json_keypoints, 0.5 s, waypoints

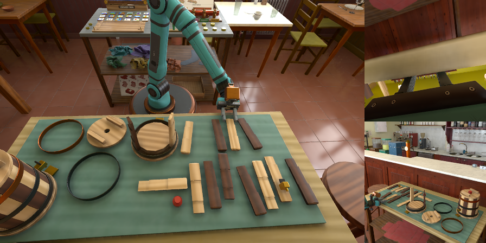R 394 550 27, 95 28 -13, -28 96 0, 46. Base. Camera 1002 485 661, -62 -18 -76, -32 95 3
{"arm": {"points": [280.2, 516.7, 41.7, 403.7, 518.8, 26.4, 385.1, 582.0, 26.7]}, "base": [0.0, 0.0, 0.000]}

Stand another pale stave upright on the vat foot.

{"arm": {"points": [280.2, 517.1, 40.3, 397.2, 541.2, 25.1, 391.6, 560.4, 25.1]}, "base": [0.0, 0.1, 0.000]}
